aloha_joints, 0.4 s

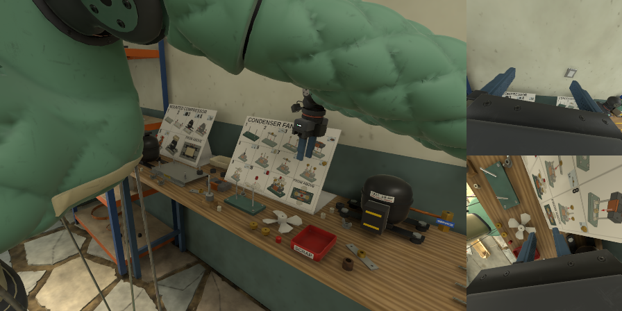R joints 39 62 -49 121 -109 89 -17, 629 -323 199, 5 12 -99, 92 -39 0, 33. L joints 17 55 21 143 -117 61 24, 594 370 670, 91 -41 -7, -41 -91 2, 110. Torso joints 822. Base. Camera -177 -509 459, 83 46 -31, 48 -87 0
[0.301, 0.965, 0.369, 2.488, -2.037, 1.061, 0.414, 1.00, 0.685, 1.082, -0.853, 2.118, -1.911, 1.550, -0.295, 0.30, 0.822, 0.000, 0.000, 0.000]

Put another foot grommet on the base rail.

[0.302, 0.965, 0.368, 2.487, -2.037, 1.061, 0.415, 1.00, 0.698, 1.162, -0.836, 1.990, -1.844, 1.530, -0.586, 0.30, 0.822, 0.000, 0.000, 0.000]
